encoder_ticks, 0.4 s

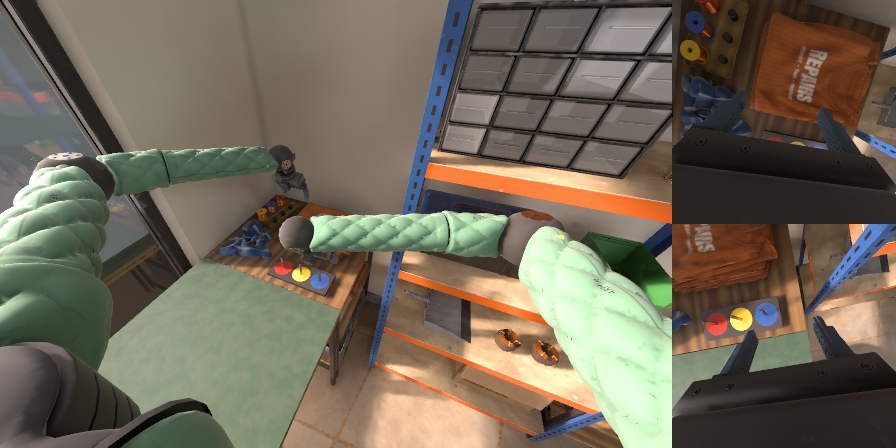R joints 79 3 -98 107 -131 98 107, 623 244 269, 50 -9 -86, -6 -100 7, 76. L joints 87 60 -98 91 -107 61 33, 904 477 293, 38 2 -92, -6 -100 -5, 96. Torso joints 863. Base. Head 19 39. Camera 148 36 833, 73 25 -64, 33 -95 0
2944,2081,937,3262,555,3167,3263,76,3034,2728,934,3083,830,2740,2420,96,863,0,0,2048,2264,2491

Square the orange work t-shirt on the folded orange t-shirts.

2942,2081,934,3260,552,3164,3264,76,3049,2761,951,3168,782,2705,2494,110,867,0,0,2048,2264,2491
